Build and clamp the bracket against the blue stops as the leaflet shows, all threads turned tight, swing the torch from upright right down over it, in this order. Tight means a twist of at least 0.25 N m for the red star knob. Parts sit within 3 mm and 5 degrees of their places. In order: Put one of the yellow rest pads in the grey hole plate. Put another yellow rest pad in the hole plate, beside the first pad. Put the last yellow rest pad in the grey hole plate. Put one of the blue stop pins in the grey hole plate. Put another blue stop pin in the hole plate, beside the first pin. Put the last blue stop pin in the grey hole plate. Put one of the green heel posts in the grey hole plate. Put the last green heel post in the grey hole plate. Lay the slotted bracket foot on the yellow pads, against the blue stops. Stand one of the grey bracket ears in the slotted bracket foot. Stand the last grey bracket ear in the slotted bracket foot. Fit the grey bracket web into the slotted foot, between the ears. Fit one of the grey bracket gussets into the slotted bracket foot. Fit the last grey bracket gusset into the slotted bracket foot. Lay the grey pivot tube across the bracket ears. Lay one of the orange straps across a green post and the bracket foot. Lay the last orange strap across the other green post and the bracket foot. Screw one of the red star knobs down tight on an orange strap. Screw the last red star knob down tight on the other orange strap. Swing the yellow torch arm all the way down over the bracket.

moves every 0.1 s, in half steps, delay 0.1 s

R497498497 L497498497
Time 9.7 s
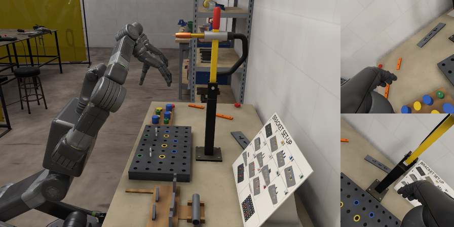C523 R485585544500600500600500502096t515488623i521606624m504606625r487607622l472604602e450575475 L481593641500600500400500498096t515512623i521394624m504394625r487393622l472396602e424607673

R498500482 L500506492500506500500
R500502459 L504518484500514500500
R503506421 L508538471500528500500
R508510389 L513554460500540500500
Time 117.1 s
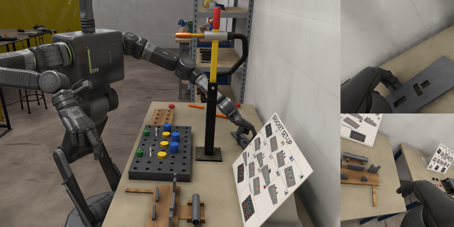C523 R437609446500600500577500436096t515488623i524605624m506606625r490540566l478539560e340555475 L596671572502600501401502485051t515486624i524419625m506419625r490459557l478459551e522589621

L486442517r499498499l500499499
L468424531499498499500e525446581
L442418553e524444605
L426430567e513450614
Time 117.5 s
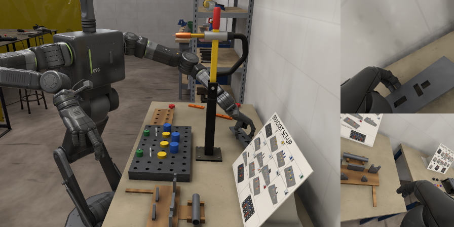C523 R437609446500600500577500436096t515488623i524605624m506606625r490540566l478539560e340555475 L593662576502600501401502484051t515486625i524419625m506419625r490457556l478458551e525584629

L417440576e502460617
L417448576500500500500e493466606
L419448574e486468599
L416448572e480468594
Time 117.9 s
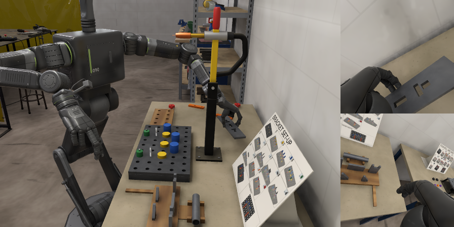C523 R437609447500600500577500436096t515488623i524605624m506606625r490540566l478539560e340555475 L578653589503600501401503484051t515486625i524419625m506420625r490457556l478458551e525575651

L411446565e476470587
L402446551e475476573
L395448527e481484546
L390450503e491488521
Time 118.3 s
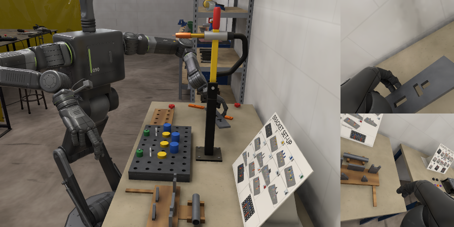C523 R437609447500600500577500436096t515488623i524605624m506606625r490540566l478539560e340555475 L558644601503600501401503483051t515486625i524419625m506419625r490457556l478458551e520570670

L389452483e500496497
L389454475e508496480
L390458468
L391462461500502500500
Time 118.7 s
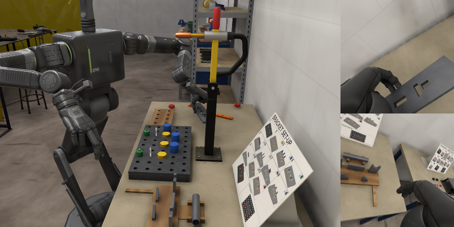C523 R437609447500600500577500436096t515488623i524605624m506606625r490540566l478539560e340555475 L540638598503600501401503483051t515486625i524420625m506420625r490457556l478458551e520569670

L397470444500506500500
L406482428501510501500e528524403
L414492413501514501500e525528383
L422498407501516501500e516530378
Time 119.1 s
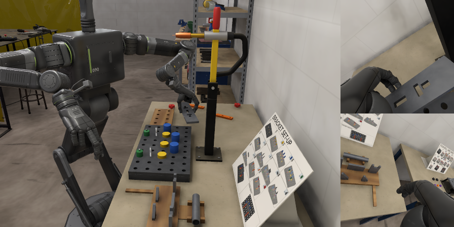C523 R437609447500600500577500436096t515488623i524605624m506606625r490540566l478539560e340555475 L520635585503600501401503489051t515486625i524420625m506420625r490457556l478458551e525574652

L424500406500516500500e508528375
L425500407499516501500e499514373
L424500406499516501500e496486364
L427500409499516501500e489460360
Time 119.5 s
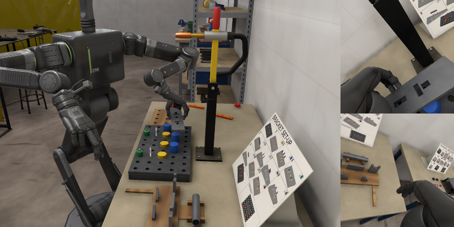C523 R437609446500600500577500436096t515488623i524605624m506606625r490540566l478539560e340555475 L508636569502600501400502498051t515486625i524419625m506420625r490457556l478458551e526578634

L433500417500514500500e484448369
L441498428500512500500e476452386
L456496445500510500500e476474420
L468494461e480486445
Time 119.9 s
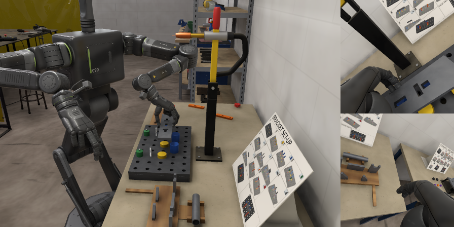C523 R437609446500600500577500436096t515488623i524605624m506606625r490540566l478539560e340555475 L496638553502600501400502507051t515486625i524420625m506420625r490457556l478458551e524571610

L484494482499504501500
L493492496
hold
hold
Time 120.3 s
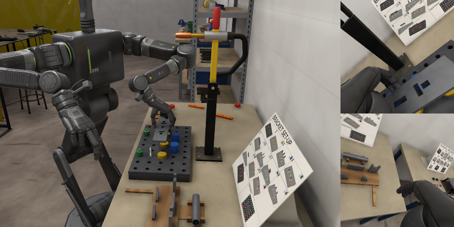C523 R437609446500600500577500436096t515488623i524605624m506606625r490540566l478539560e340555475 L493638549502600500400502509051t515486625i524420625m506420625r490457556l478458551e522569603

hold
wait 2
L499490501499500499500
hold
hold
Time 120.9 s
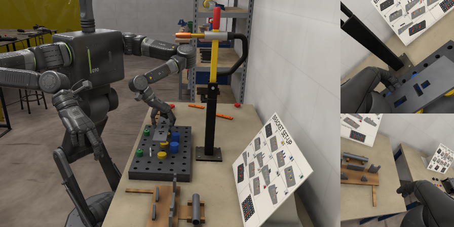C523 R437609446500600500577500436096t515488623i524605624m506606625r490540566l478539560e340555475 L493638549502600500400502509051t515486625i524420625m506420625r490457556l478458551e522569603

hold
L503508506500498500500
L506528508
L505550510
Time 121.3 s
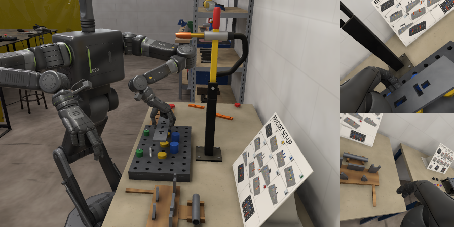C523 R437609446500600500577500436096t515488623i524605624m506606625r490540566l478539560e340555475 L493638549502600500400503509051t515486625i524420625m506420625r490457556l478458551e521569603

L503560506
L500556503e490532493
L499542501e490524493
L499520501e494510495
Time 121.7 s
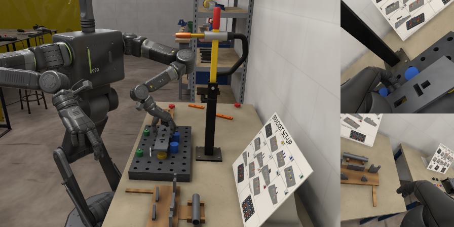C523 R437609446500600500577500436096t515488623i524605624m506606625r490540566l478539560e340555475 L494651550502600500400502508051t515486625i524420625m506420625r490457556l478458551e520577603

Le499502499
hold
Lt503457485m500522494
hold
